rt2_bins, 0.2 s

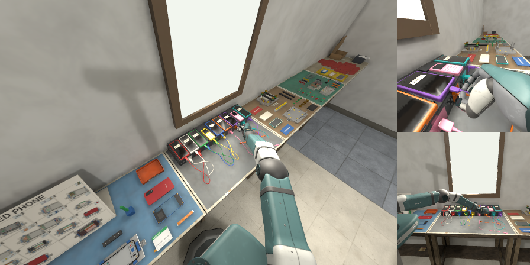R 660 590 56, 2 70 -71, 100 -1 2, 0, tips 18 38 106, 19 57 108, 6 44 74. Base. Head 52 50. Camera -13 234 825, 40 51 -77, 79 -62 0

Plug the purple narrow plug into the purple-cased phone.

0 128 129 129 129 130 129 254 128 128 128 128 128 129 128 128 128 128 128 128 128 128
